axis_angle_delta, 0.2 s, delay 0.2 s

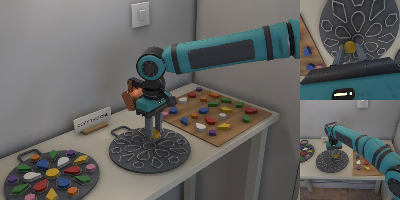R 648 424 53, 1 -1 -100, -15 99 -1, 34. Camera -45 1062 597, 67 -61 -42, -68 -74 -2

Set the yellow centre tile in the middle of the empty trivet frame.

position: -0.9 2.9 -0.7; rotation: 0.65 0.19 0.74 0.6; gripper: 0.0
